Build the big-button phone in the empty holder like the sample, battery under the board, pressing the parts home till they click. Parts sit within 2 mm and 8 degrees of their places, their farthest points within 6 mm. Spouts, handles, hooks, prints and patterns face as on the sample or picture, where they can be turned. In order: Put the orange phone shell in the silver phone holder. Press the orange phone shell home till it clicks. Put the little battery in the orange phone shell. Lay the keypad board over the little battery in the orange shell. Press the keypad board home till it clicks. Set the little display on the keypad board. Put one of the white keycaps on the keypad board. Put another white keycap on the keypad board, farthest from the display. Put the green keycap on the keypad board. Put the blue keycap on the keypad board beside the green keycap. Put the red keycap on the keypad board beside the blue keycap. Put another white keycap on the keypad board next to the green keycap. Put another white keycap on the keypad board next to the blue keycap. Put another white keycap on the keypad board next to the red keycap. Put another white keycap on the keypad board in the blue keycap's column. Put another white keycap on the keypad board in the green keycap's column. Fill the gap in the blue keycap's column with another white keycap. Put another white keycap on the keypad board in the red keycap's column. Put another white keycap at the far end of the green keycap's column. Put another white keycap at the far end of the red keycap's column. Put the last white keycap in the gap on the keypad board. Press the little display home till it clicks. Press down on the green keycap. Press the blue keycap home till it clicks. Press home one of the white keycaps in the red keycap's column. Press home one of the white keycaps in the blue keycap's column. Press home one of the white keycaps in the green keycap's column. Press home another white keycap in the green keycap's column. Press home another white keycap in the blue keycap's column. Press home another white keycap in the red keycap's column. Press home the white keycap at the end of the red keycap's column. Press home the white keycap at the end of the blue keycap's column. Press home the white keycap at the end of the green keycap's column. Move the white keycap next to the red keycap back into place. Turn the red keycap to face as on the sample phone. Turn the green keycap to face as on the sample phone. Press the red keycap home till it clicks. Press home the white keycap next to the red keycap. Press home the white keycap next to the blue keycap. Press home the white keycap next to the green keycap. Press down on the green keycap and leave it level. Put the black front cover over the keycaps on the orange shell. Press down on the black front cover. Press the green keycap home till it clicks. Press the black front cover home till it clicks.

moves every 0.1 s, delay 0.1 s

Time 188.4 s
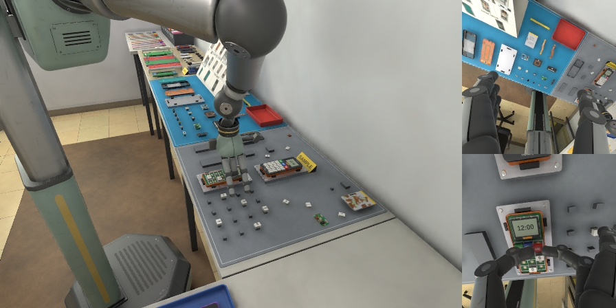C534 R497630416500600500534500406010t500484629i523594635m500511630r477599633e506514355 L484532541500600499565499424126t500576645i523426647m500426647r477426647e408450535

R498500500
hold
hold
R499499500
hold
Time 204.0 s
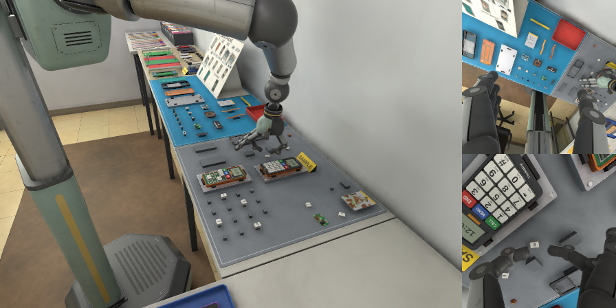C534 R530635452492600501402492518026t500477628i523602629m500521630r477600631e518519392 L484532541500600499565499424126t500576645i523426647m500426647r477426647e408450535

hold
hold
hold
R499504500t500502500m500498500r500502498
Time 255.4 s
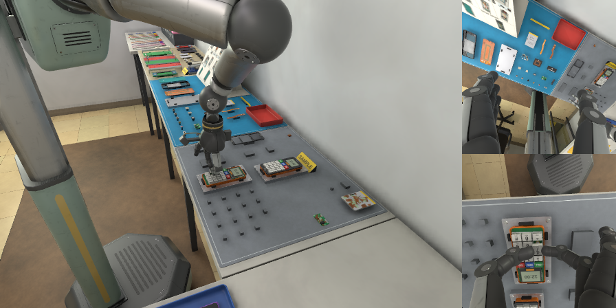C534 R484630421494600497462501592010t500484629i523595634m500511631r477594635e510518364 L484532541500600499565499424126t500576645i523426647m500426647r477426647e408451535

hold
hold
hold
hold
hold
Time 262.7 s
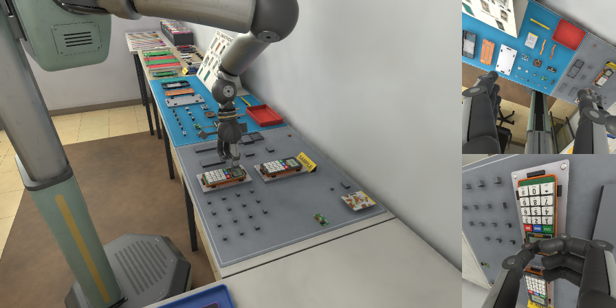C534 R500628424512594468465534587000t500500646i523511608m500511608r477511608e519516397 L485532541500600499565499424126t500576645i523426647m500426647r477426647e409451534

R488507501t500499499
R491513499
R497515501t500506497
R500514501
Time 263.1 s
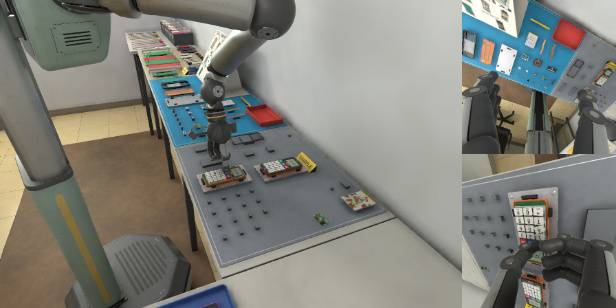C534 R493629424513594468465535587000t500495646i523511608m500511608r477511608e518517402 L483531541500600499565499424126t500576645i523426647m500426647r477426647e408450535

Rt500505498
Rt500509498
hold
Rt500510499
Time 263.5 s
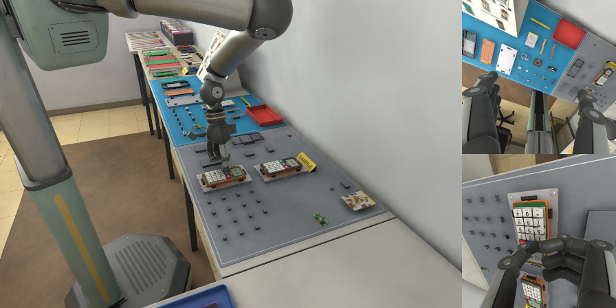C534 R494630424514593467465536587000t500495644i523511608m500511608r477511608e518517402 L483532541500600499565499424126t500576645i523426647m500426647r477426647e409451534

Rt500511499
R499514502
R499515502t500511499
Rt500509499
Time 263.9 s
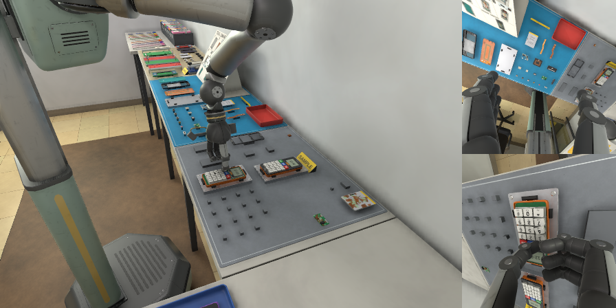C534 R494629424514593467465536586000t500496645i523511608m500511608r477511608e518517402 L483531541500600499565499424126t500576645i523426647m500426647r477426647e409451534

R499516501502501501500t500510499
Rt500512498
Rt500512497
Rt500514497
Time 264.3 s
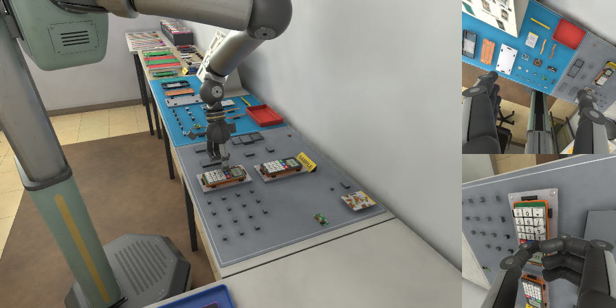C534 R493629424514593466466536586000t500496646i523511608m500511608r477511608e518517403 L483531541500600499565499424126t500576645i523426647m500426647r477426647e409451534

Rt500514496
R499510502t500515496
R499497502
R501492498
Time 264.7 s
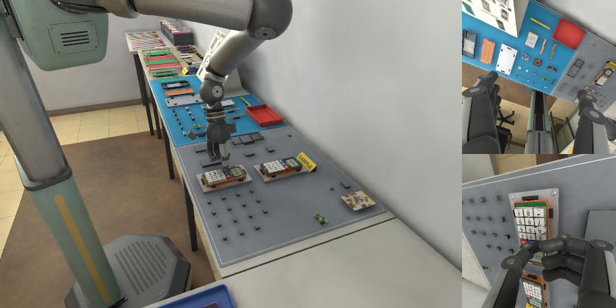C534 R494629424514593467466536587000t500498647i523511608m500511608r477511608e518517402 L483532541500600499565499424126t500576645i523426647m500426647r477426647e409451534

R504495491
R503501489
R500507493t500502498
R499511498t500496500
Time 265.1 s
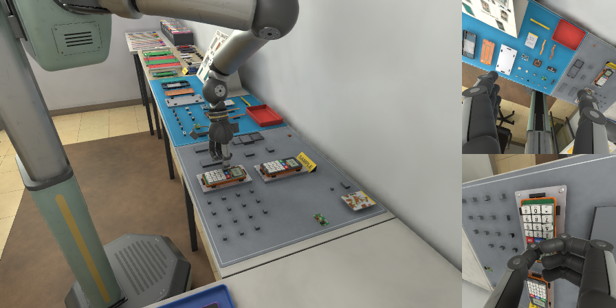C534 R495628421513594468465534587000t500510643i523511608m500511608r477511608e519516397 L484531541500600499565499424126t500576645i523426647m500426647r477426647e408451534

R499514500t500493502
R499516500t500492503
R499515500t500492505
Rt500491506
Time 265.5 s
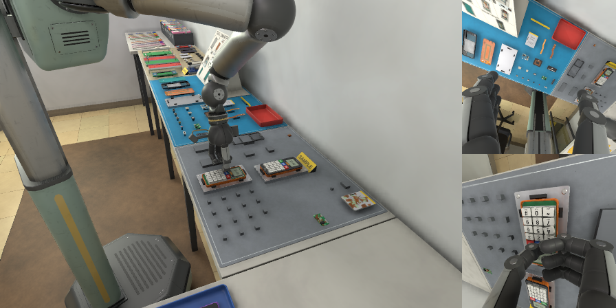C534 R495630420513594468465534587000t500508639i523511608m500511608r477511608e518517396 L483531541500600499565499424126t500576645i523426647m500426647r477426647e409450534

Rt500491506
Rt500491507
Rt500489509
Rt500489510
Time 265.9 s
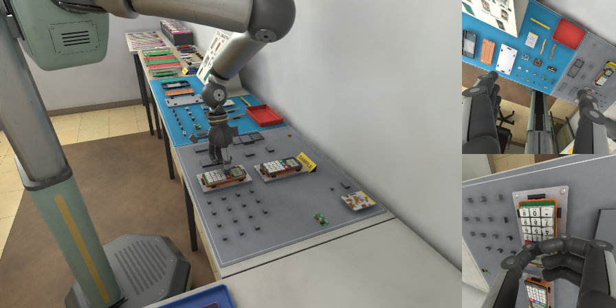C534 R495630421513594469465534587000t500504639i523511608m500511608r477511608e518517396 L483532541500600499565499424126t500576645i523426647m500426647r477426647e409451534

R500513498t500489510
R500514497t500491509
R500515497t500490509
Rt500489510
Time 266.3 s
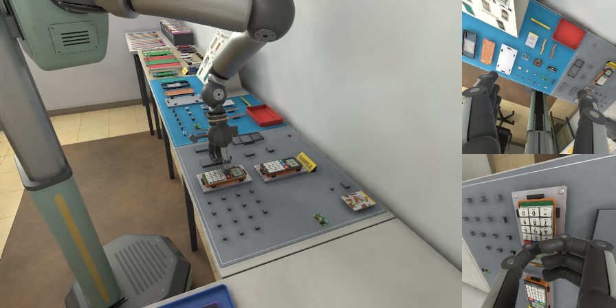C534 R495630421513594469465534587000t500504640i523511608m500511608r477511608e518517396 L483531541500600499565499424126t500576645i523426647m500426647r477426647e409451534

Rt500488510
Rt500487510
R501512496t500486510e500503505
R501500496t500486510
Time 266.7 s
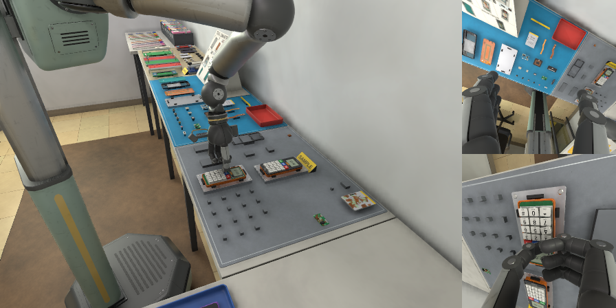C534 R495630421513594469465534588000t500503642i523511608m500511608r477511608e518517396 L483531541500600499565499424126t500576645i523426647m500426647r477426647e409451534

R502491493t500485509
R504492485t500486507
R505499481t500489505
R502506489t500502498
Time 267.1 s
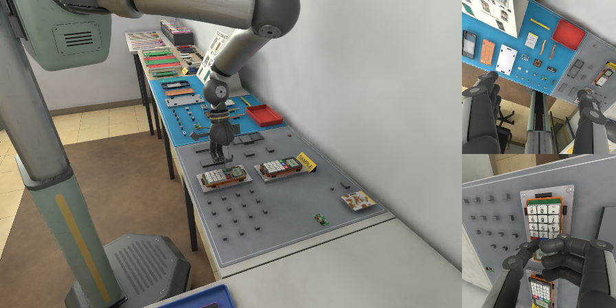C534 R496627418512594468465534587002t500492651i523511608m500511608r477511608e519515394 L484532541500600499565499424126t500576645i523426647m500426647r477426647e408451534

R499510497t500506496
R498513502t500506496
R498515503t500507496
R498514503
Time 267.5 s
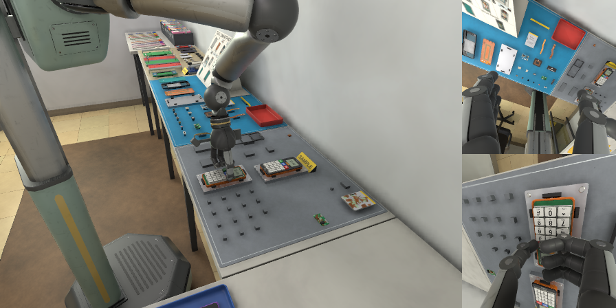C534 R497630416513594467466535587004t500490649i523511608m500511608r477511608e518516392 L483531540500600499565499424126t500576645i523426647m500426647r477426647e408450534

Rt500511496
Rt500514495
Rt500515494
Rt500517494
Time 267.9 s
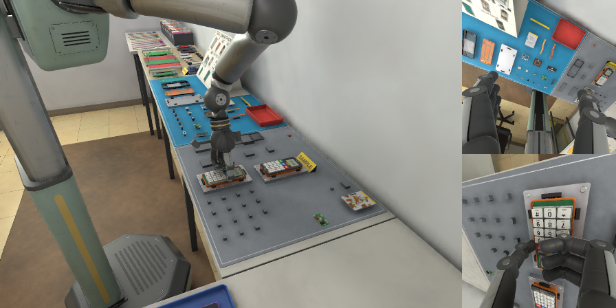C534 R497631415513593467466536587006t500488648i523511608m500511608r477511608e518517393 L484531540500600499565499424126t500576645i523426647m500426647r477426647e409451534

R498511504t500518493
R498513504t500519493
Rt500520492
Rt500522492
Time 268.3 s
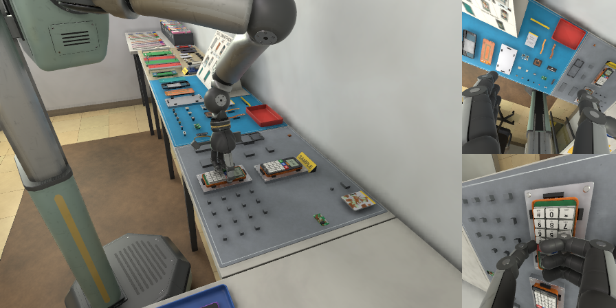C534 R497632415514593466466537586005t500489647i523511608m500511608r477511608e518518393 L483531540500600499565499424126t500576645i523426647m500426647r477426647e409451534

Rt500524491
R497509508t500525490
R497505508t500526489
R497490508t500527488
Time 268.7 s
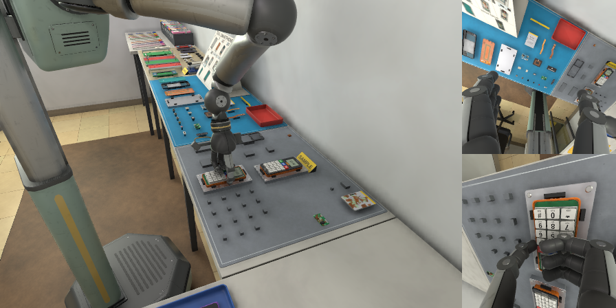C534 R497632414513593466466537586005t500489648i523511608m500511608r477511608e518518393 L484531540500600499565499424126t500576645i523426647m500426647r477426647e409451534

R495480508t500528487
R489485504t500527486e501491499
R485495501t500523487
R488504503
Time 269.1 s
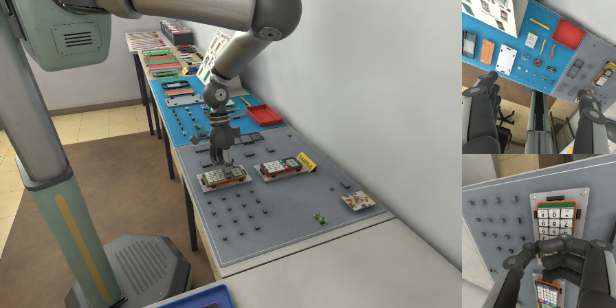C534 R495628414513594467465535587000t500502645i523511608m500511608r477511608e518515391 L484531541500600499565499424126t500576645i523426647m500426647r477426647e408451535

R496510504t500510493
R499516500t500489506
R500516499t500485508
R499515499t500483511
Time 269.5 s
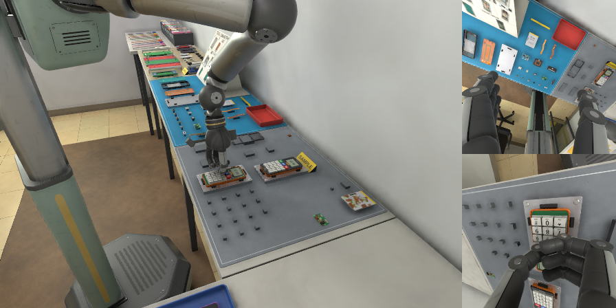C534 R493630415513594469465534587000t500518632i523511608m500511608r477511608e518517392 L483531541500600499565499424126t500576645i523426647m500426647r477426647e408450535

Rt500481514
Rt500480516
Rt500481516
R501513496t500479517
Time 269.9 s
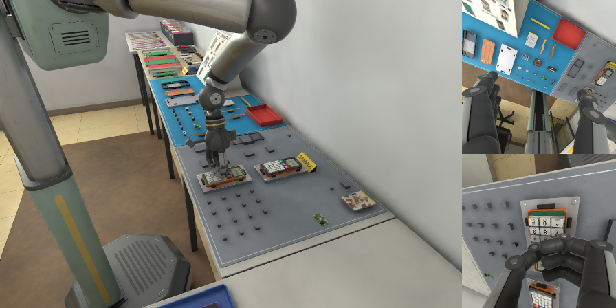C534 R493631416513595470465532588000t500514633i523511608m500511608r477511608e518517391 L483532541500600499565499424126t500576645i523426647m500426647r477426647e409451534

R501514496t500477517
R501515495t500475518
Rt500473518
Rt500471519
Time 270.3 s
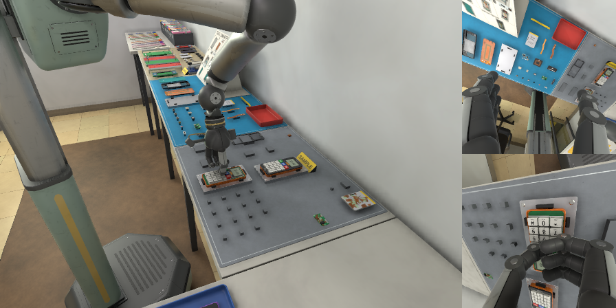C534 R493630417513595471465532588000t500513634i523511608m500511608r477511608e518517391 L483531541501600499565499424126t500576645i523426647m500426647r477426647e409451534

Rt500469519
Rt500471517
R502513492t500469517
R502499492t500465518
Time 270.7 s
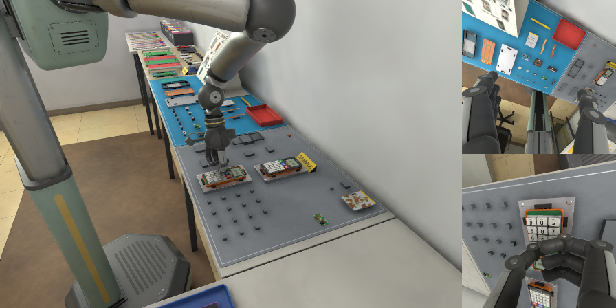C534 R493630417513595471465532588000t500511636i523511608m500511608r477511608e518517391 L483532541501600499565499424126t500576645i523426647m500426647r477426647e409451534

R501489493t500466517
R499493499t500465514
R495501509t500491502
R494505509t500511496
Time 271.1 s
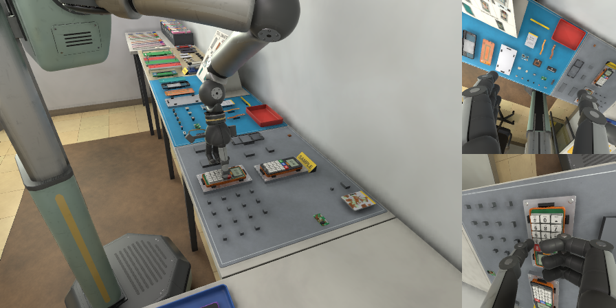C534 R493628417512594469465533588014t500480653i523511608m500511608r477511608e518516392 L485532540500600499565499424126t500576645i523426647m500426647r477426647e408451534

R496510504t500517494
R498515502t500513495e499507509
R498517502t500514494
R498517502t500517494
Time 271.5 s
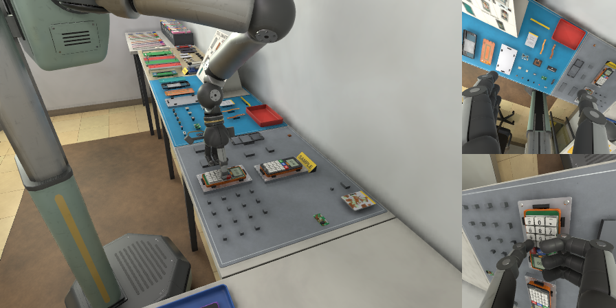C534 R492630418514593466466536587012t500481651i523511608m500511608r477511608e518518398 L483531541500600499565499424126t500576645i523426647m500426647r477426647e408450534

Rt500521493
Rt500523493
Rt500526491
R498510502t500527491
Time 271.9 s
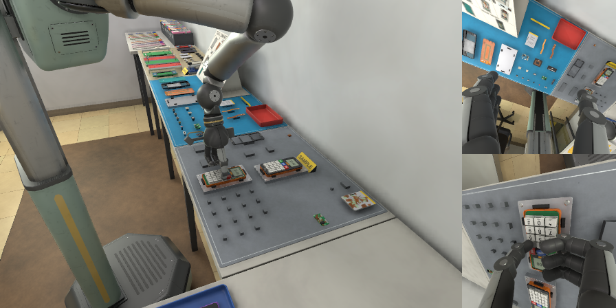C534 R492630418515592465466538586012t500482650i523511608m500511608r477511608e518518400 L483531541500600499565499424126t500576645i523426647m500426647r477426647e409451534

R497497503t500529490
R496488506t500530489
R493490515t500530487
R490497521t500529486
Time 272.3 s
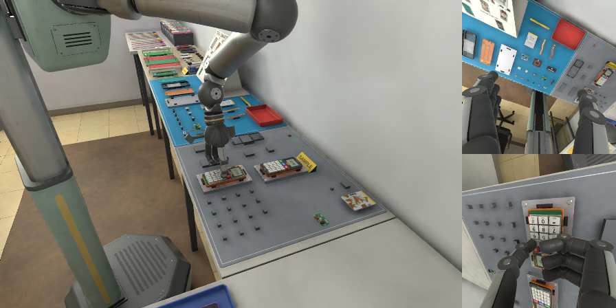C534 R493628418513593466466537586006t500488650i523511608m500511608r477511608e518517398 L485532540500600499565500424126t500576645i523426647m500426647r477426647e409451534

R491504519t500529485
R493510515t500534481
R495514512t500537479
R495518512
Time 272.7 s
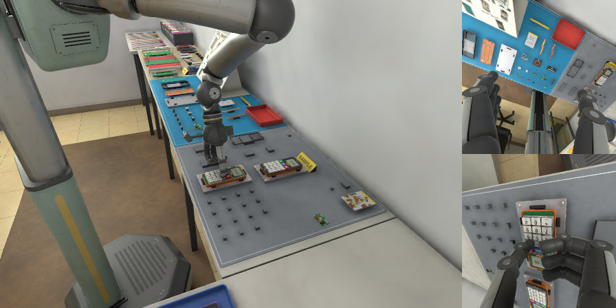C534 R491629420514593465466538586012t500482652i523511608m500511608r477511608e518518402 L484531540500600499565499424126t500576645i523426647m500426647r477426647e408450535

R495517511t500539479
Rt500540479
Rt500541479
Rt500541478
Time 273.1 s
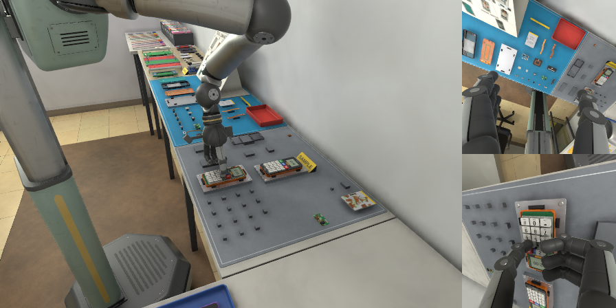C534 R491630420515592463466540585013t500480651i523511608m500511608r477511608e518520404 L483531540500600499565499424126t500576645i523426647m500426647r477426647e409451534

R495511511
R495498512
R493488511e502488491
R488491505t500531482
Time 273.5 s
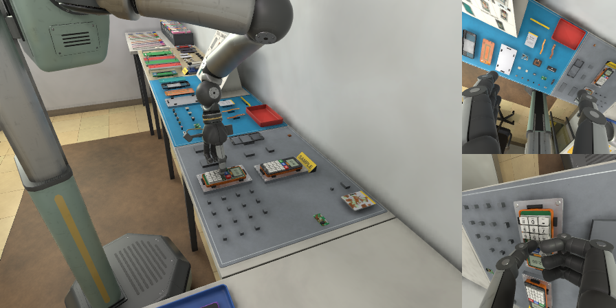C534 R491629421514592465466538586004t500490648i523511608m500511608r477511608e518519403 L484532540500600499565499424126t500576645i523426647m500426647r477426647e409451534

R483497506t500530482
R485504506t500530481
R491509508t500530481
R495515509t500529481
